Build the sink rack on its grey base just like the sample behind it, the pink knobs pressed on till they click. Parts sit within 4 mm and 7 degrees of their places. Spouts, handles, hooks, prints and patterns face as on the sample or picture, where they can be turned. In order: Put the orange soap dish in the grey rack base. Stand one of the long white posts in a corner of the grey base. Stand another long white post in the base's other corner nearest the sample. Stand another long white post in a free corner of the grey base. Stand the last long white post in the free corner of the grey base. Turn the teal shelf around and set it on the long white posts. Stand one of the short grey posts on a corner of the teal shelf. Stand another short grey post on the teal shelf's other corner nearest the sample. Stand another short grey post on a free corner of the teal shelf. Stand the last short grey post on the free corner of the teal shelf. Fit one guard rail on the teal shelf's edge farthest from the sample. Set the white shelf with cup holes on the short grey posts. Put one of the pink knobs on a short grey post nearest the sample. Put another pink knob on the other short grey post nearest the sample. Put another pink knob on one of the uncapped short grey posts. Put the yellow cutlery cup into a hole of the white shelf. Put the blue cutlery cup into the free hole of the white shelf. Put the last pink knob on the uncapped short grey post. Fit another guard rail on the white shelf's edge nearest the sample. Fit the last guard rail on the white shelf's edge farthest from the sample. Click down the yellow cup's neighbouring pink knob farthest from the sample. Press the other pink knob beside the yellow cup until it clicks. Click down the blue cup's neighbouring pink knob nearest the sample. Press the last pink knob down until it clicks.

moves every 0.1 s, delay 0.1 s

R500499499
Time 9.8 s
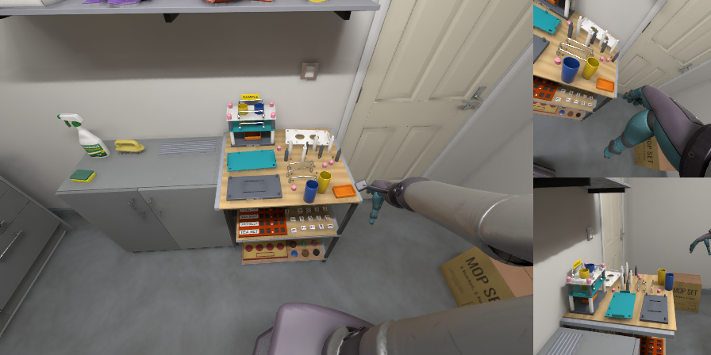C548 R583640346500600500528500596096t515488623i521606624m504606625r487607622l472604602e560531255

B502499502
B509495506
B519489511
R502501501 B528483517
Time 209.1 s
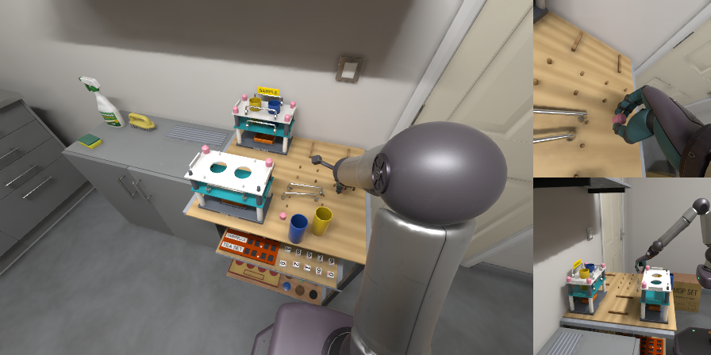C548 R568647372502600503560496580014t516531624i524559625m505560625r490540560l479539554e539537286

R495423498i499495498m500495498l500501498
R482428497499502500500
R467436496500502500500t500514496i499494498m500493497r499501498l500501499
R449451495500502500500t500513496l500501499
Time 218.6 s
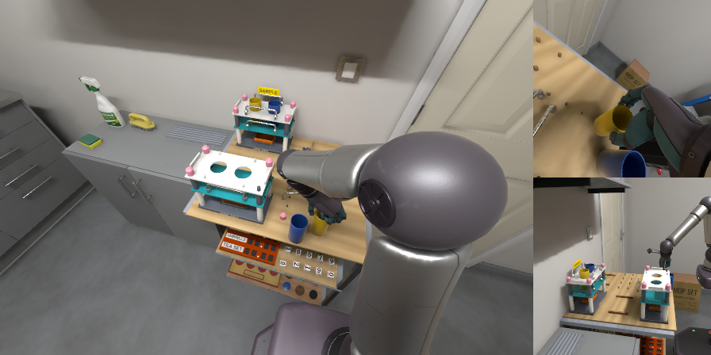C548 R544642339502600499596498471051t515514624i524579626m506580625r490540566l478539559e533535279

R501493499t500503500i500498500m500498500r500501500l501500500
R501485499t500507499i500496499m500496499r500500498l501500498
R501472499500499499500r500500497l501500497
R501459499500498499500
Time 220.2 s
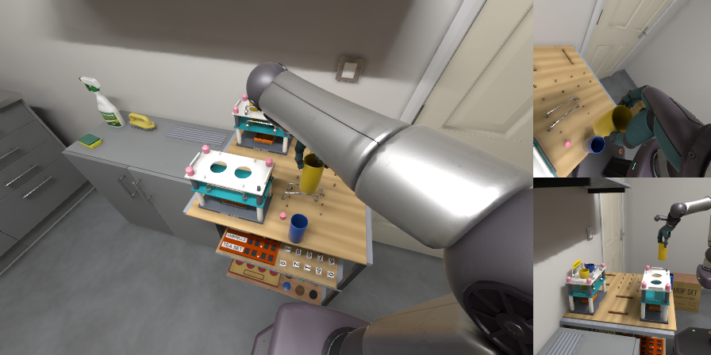C548 R526590346502600500599498517049t515514625i524578626m506578626r490541564l478540558e539529259

R433495525500480500500
R433496525501480501500
R432497524501481501500
R432497524501481501500
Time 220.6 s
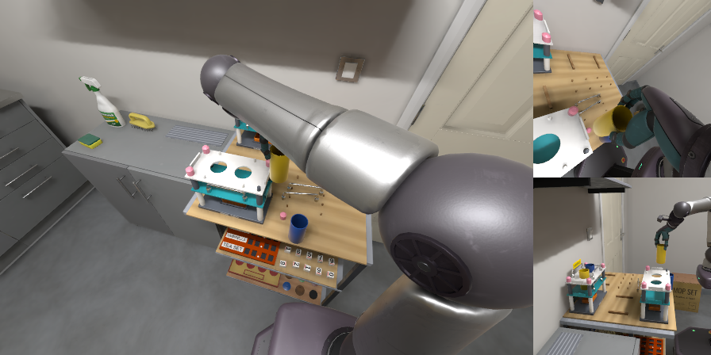C548 R505589355502600500593498537049t515514625i524578626m506578626r490540564l478540558e533531269

R432496525500481501500
R433496525500481501500l501500501
R433497525500481500500
R434499524501483500500
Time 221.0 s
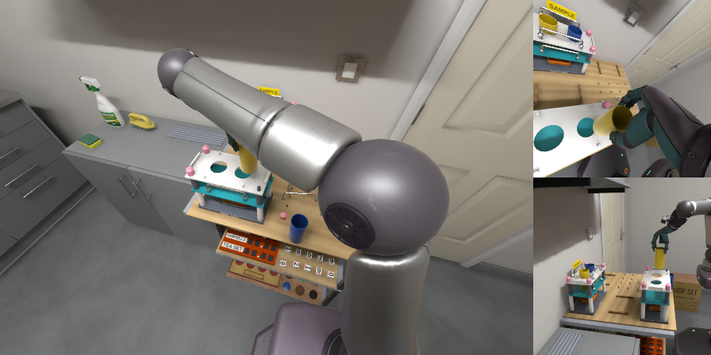C548 R484588363502600500583498555049t515514625i524578626m506578626r490540564l479540558e524536279

R438505522501486500500
R444511520501490501500
R460515514500494501500
R476515508
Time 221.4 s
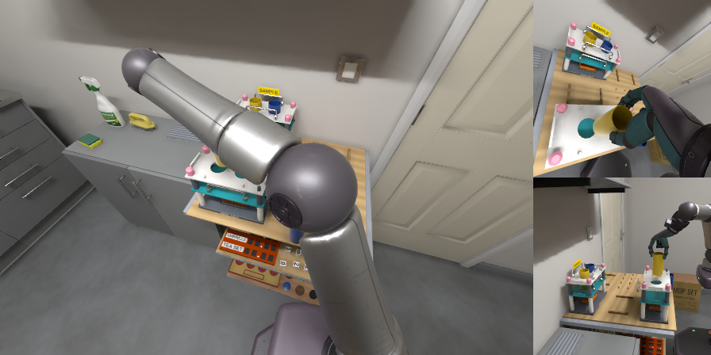C548 R465590370502600501574498567049t515514625i524578626m506578626r490540564l479540559e512545288

R490512503
R497508500
R500505499
hold
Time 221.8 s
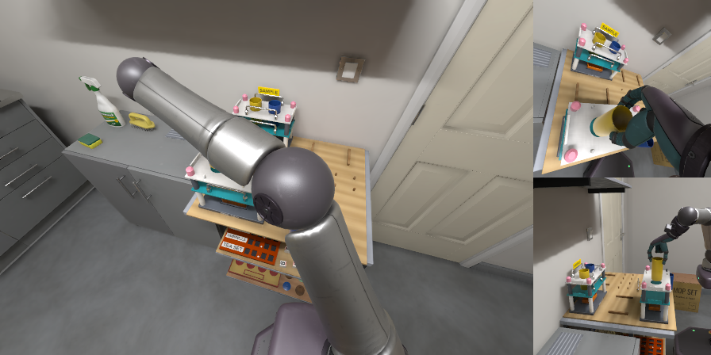C548 R461593372501600501573499568049t515514625i524578626m506578626r490540564l479540559e507549291

hold
hold
hold
R501502499
R501505499501499501500
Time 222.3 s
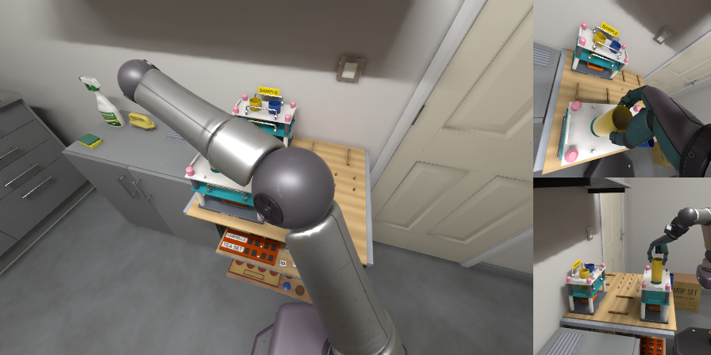C548 R460594372501600501573499568049t515514625i524578626m506578626r490540564l479540559e507549291

R501507500
R501508499
R501509499
R501509499
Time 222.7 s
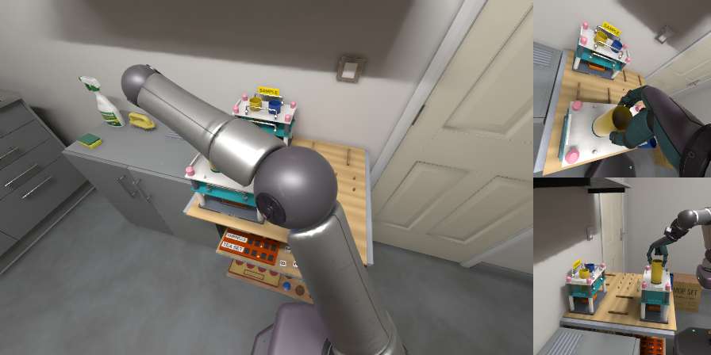C548 R461597372501600501573499569049t515514625i524578626m506578626r490540564l479540559e508548291

R501507499
hold
hold
hold
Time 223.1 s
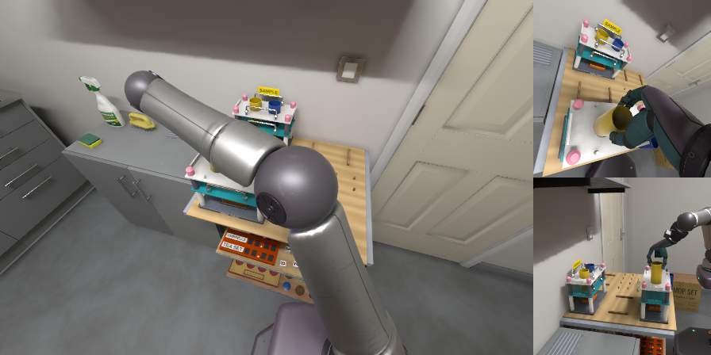C548 R461599373501600501573499569049t515514625i524578626m506578626r490540564l479540559e508548291

hold
R500506498500501499500
R500513498e499505506
R501522498e499504506
R501527499
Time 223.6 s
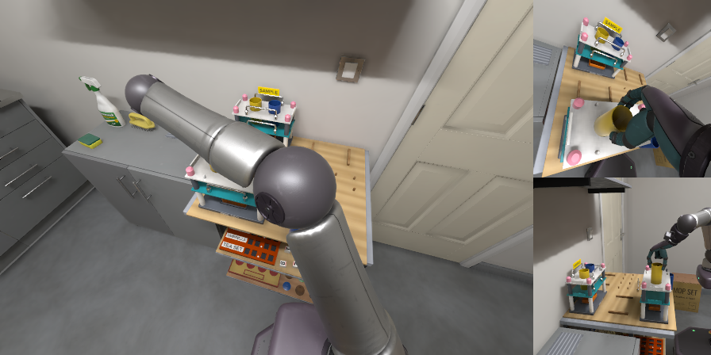C548 R460601372501600501573498568049t515514625i524578626m506578626r490540564l479540559e508549291

R501530499
R501530498
R501525498
R501518498
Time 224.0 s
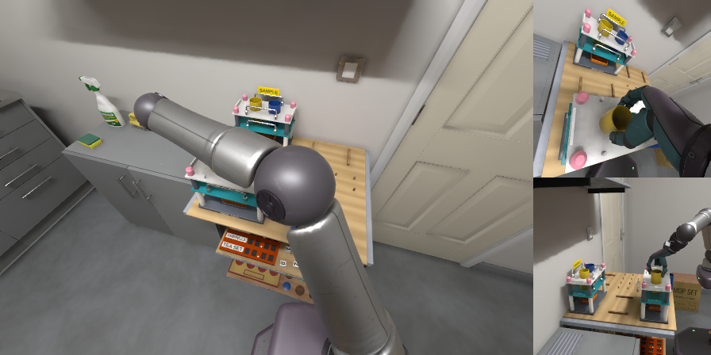C548 R460611372502600501573498568049t515514625i524578626m506578626r490540564l479540559e508549293

hold
R501504499
hold
hold
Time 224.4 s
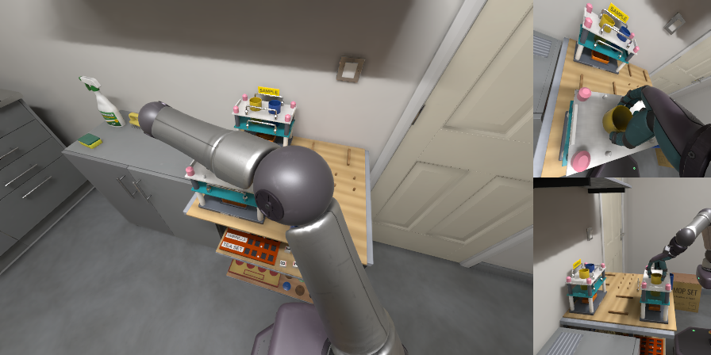C548 R461614372502600501573498568049t515514625i524578626m506578626r490540564l479540559e508550293

hold
Rt500501500m500499500
R501498498i500499500m500499500
Rt500499500i500501500m500501500
R501497498t500497500i500504500m500504500
Rt500495500i500506500m500506500
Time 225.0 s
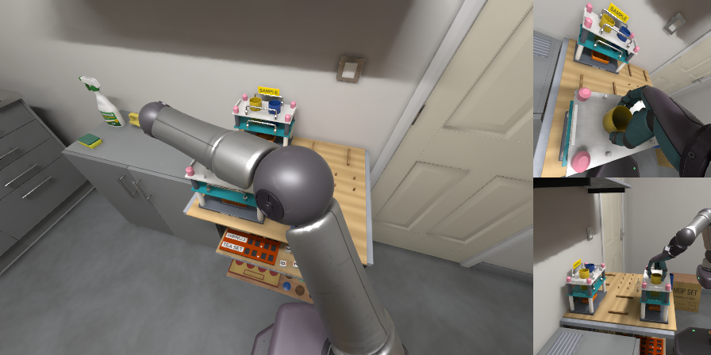C548 R461614372501600501573498568050t515513625i524578626m506578626r490540564l479540559e508550293

R500496499t500484500i500516500m500516500r500500501
R500491499t500477499i500524499m500524500
R503485497l500500501
R515483490500501500500
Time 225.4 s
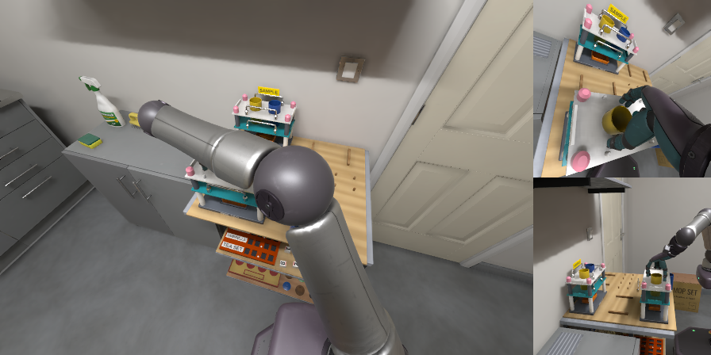C548 R460613372501600501573498568085t515497625i524597626m506596626r491540565l479540559e508550293

R529485481500503500500
R544492472500506500500r500500501
R553499466500510500500
R558505463500512500500
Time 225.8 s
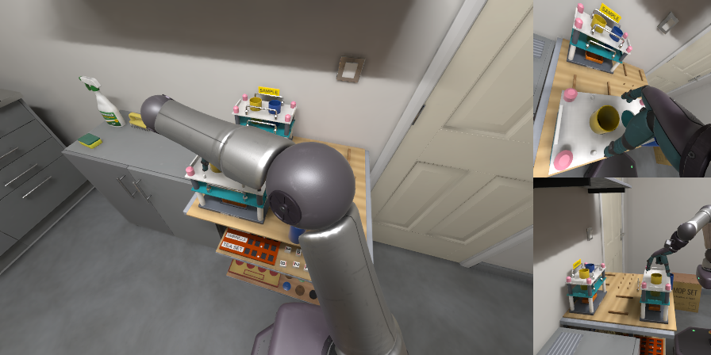C549 R467609362501600501574498567096t515489623i524604625m506606626r491540566l479540560e514545283

R560509462499514500500
R561510461499514500500
R560511461500514500500
R561511461500515500500
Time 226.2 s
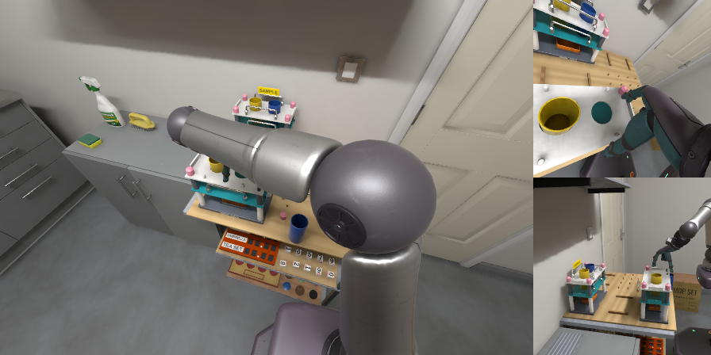C548 R485611357501600501583499556096t515488623i524604625m506606626r491540566l479540560e523536278

R561511462500515499500
R560512462499515499500
R560514462499514499500
R557521463500514500500
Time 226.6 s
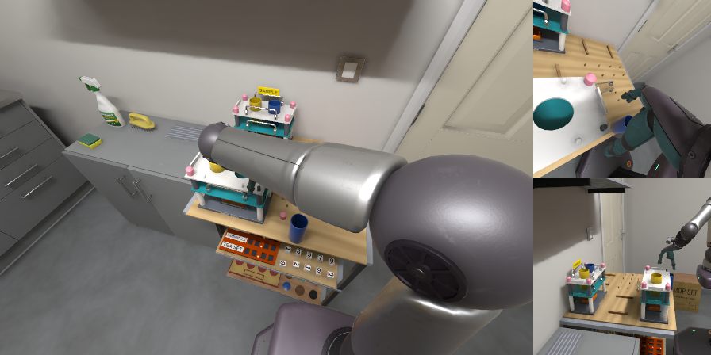C548 R503615345501600501591498542096t515488623i524604625m506606626r491540566l479540560e532531268

R553529466500514500500
R542538473500512500500
R530544481500509500500
R517539488500506500500
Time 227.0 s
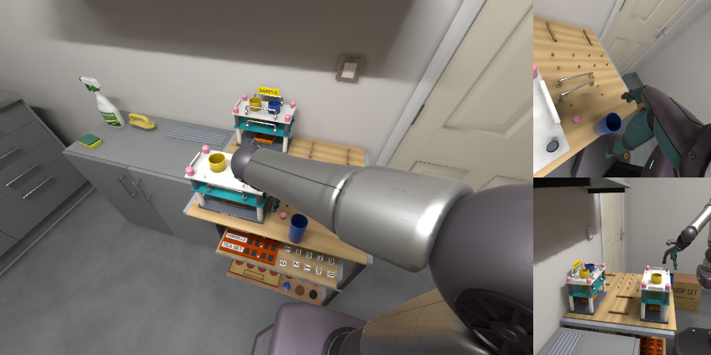C548 R520623335501600501596498528096t515488623i524604625m506606626r491540566l479540560e538529260

R509530493
R504518497
R502511498
hold
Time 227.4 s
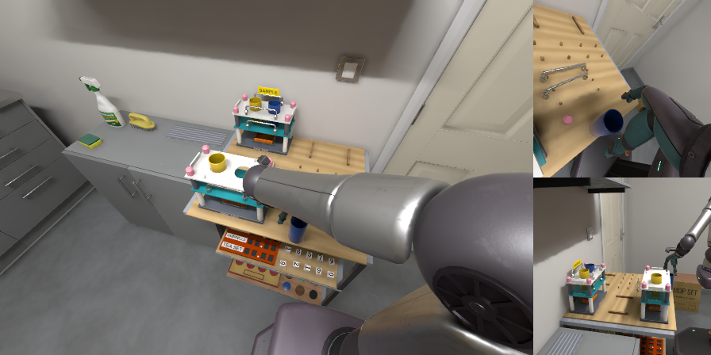C548 R524634332502600501597498523096t515488623i524604625m506606626r491540566l479540560e536530263

R501503499
hold
hold
hold
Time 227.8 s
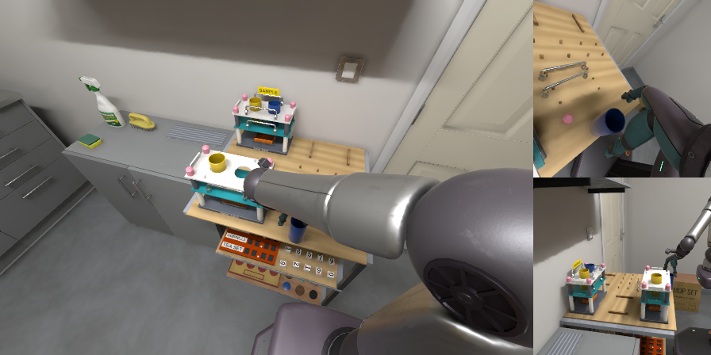C548 R524635332502600501597498523096t515488623i524604625m506606626r491540566l479540560e536530264

R501507500t500510502i500494501m500495500
R501514501499500500500t500517502i500488501m500489500
R501519501t500515501m500489500
R501518501t500511500i500495499m500489500
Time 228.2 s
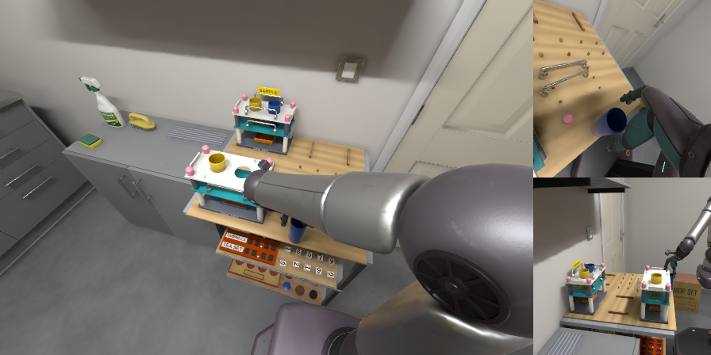C548 R524638332502600500597498523080t515501625i523594627m506598626r491540566l479540560e535530266

R501513499t500511500i500494499m500489500
R501507499t500506500i500491500m500488500
Rt500505500i500491500m500490500
Rt500503500i500497500m500495500
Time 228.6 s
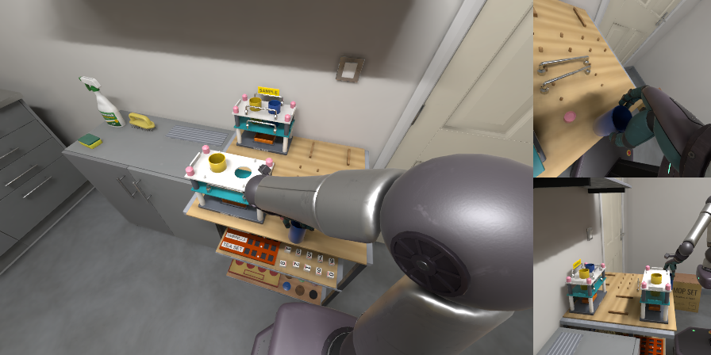C548 R524642332502600500597498523057t515512625i524585626m506583626r491540566l479540560e533531269

Ri500497500m500497500
R501498499t500502499i500498499m500497499
R501493499t501514498i500492499m500491498r499500498l500500498
R501485499t500503500i500499500m500498500r499500500l500499500
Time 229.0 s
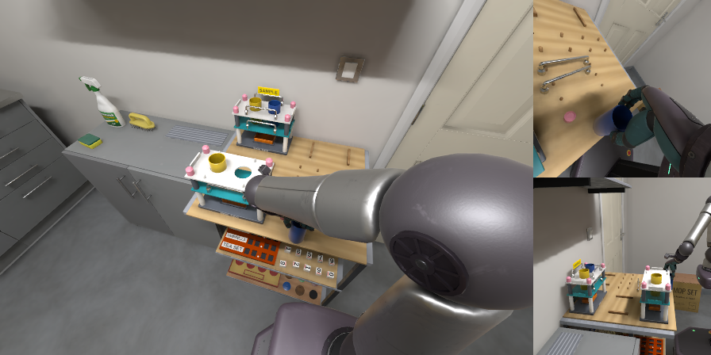C548 R524642333502600500597498523049t515515624i523580625m506579625r490540566l479540560e533531269

R501472499t500511499i500496500m500494499r500501498l500500498
R500459499501499500500t500515498i499493499m500492498r500500497l500500497
R500446499500497500500t500510498i500496499m500494498r500500497l501500497
R500436499500495500500t500508499i500495500m500494499r500500497l501501498
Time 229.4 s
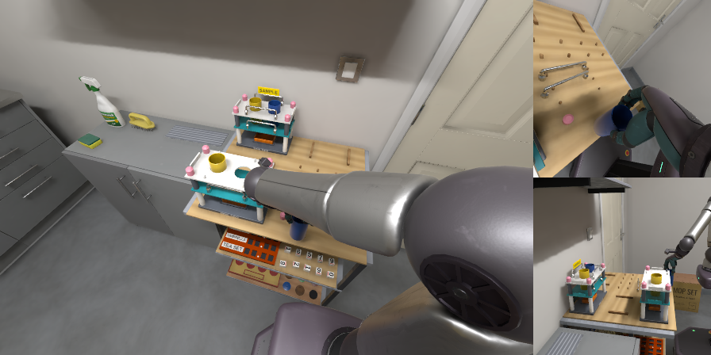C548 R524633333502600500597498523047t515517624i524579625m506578625r490540563l479539557e535530265

R501430499500493500500t500506499i500497500m500495499r500500497l501501498
R501428499500492500500t500505500i500498500m500496500l500500498
R498428501500492500500t500504500r500501498l500500498
R493430505500491500500t501503500i500499500m500497500r500501500l500501500
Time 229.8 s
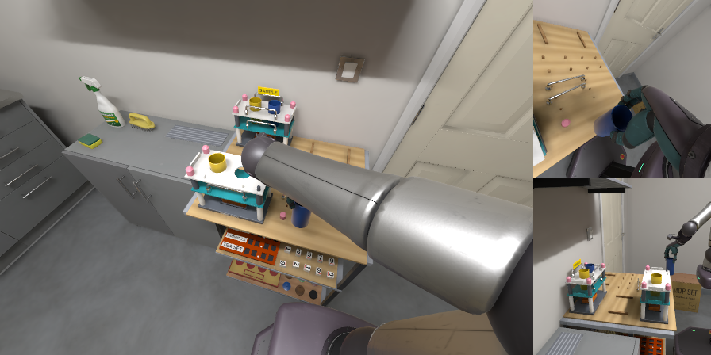C548 R524612333502600500595498530048t515515624i524578625m506578626r490540560l479540554e542529254

R481438514500491500500r500501501l500500501
R468449524500491500500t500503500r500500502l500499502
R457464533500491500500t500502500i499500500r500500502l500499502
R449477539500492500500m500498500r500500502l501500502
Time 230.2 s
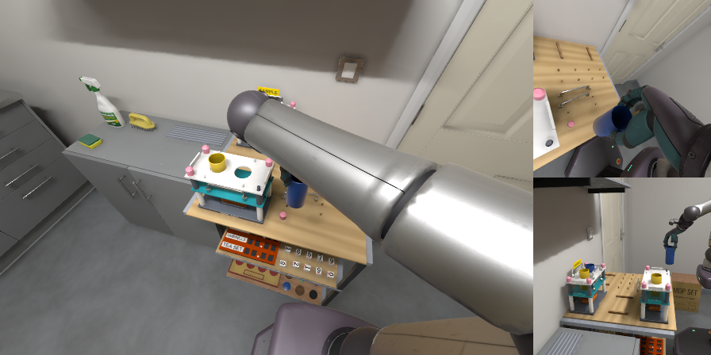C548 R518593338502600500592499539049t515515625i524579626m506577626r490541561l478540555e543528251

R445486541501491500500r500500502l501500502
R443491542501491500500
R443494542501491500500m500498499r500500501
R444497542501492500500l500500501
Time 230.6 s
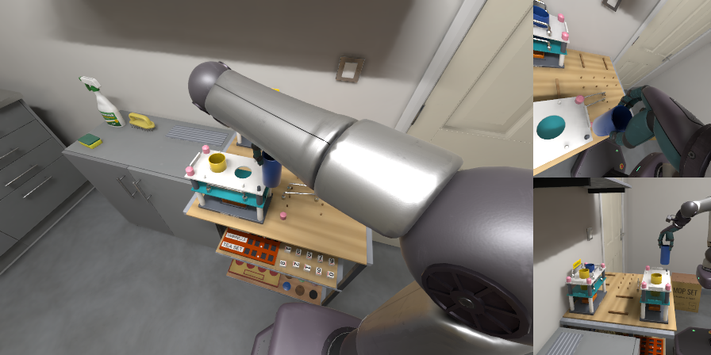C548 R501588351502600500588498548049t515514625i523579626m506578626r490541563l479540557e535530265

R447504539500493501500t499502500r500500501
R453510535500495501500
R466514525
R480515515
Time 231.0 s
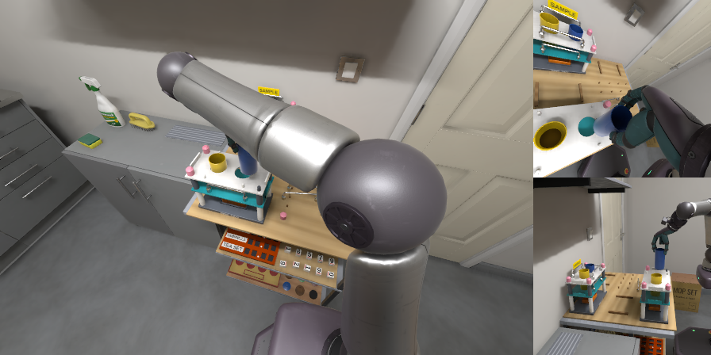C548 R484590363502600500584498554049t515514625i523579626m506577625r490541564l479540558e523536279

R491512506501499500500
R498508501
R500504499i501500500
Rt500502500
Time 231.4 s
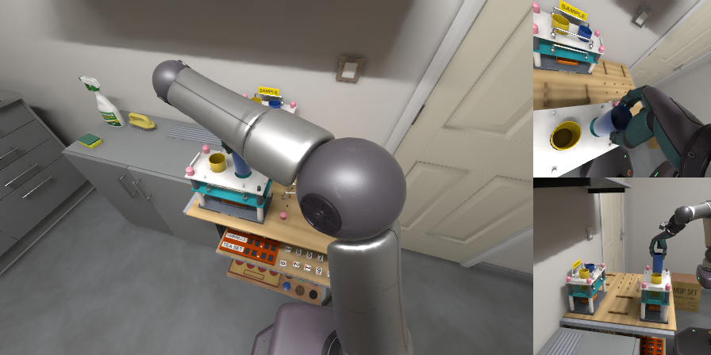C548 R481594366502600501584498555049t515514625i523579626m506577625r490541564l479540558e519539283

hold
R501500499
hold
hold
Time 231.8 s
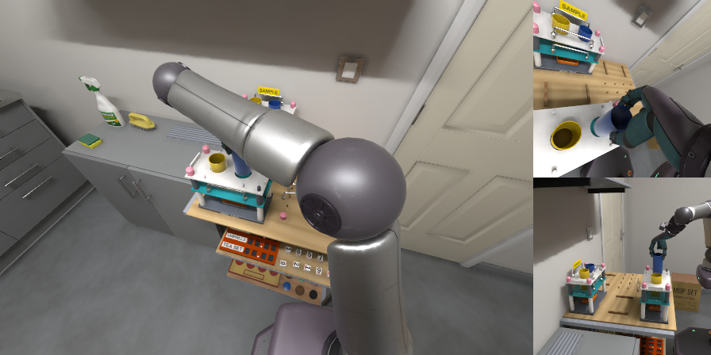C548 R481594366502600501584498555049t515514625i524579626m506577625r490541564l479540558e519539283

R501500499501500501500
R501501498
R501502498502500502500
R501503498502500502500
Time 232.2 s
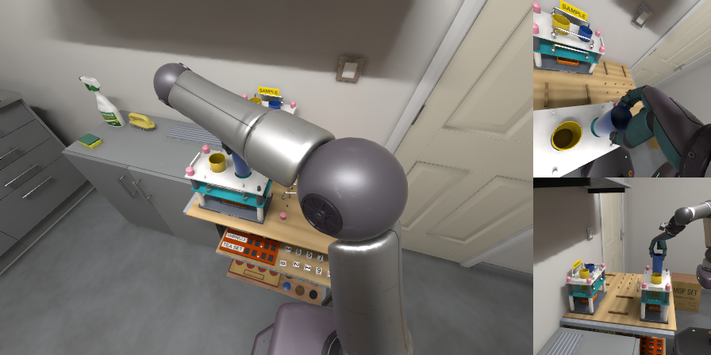C548 R481594366501600501584498555049t515514625i524579626m506577625r490541564l479540558e520539283

R501503499502500502500
R502503499502500502500
R501505499
R501506499
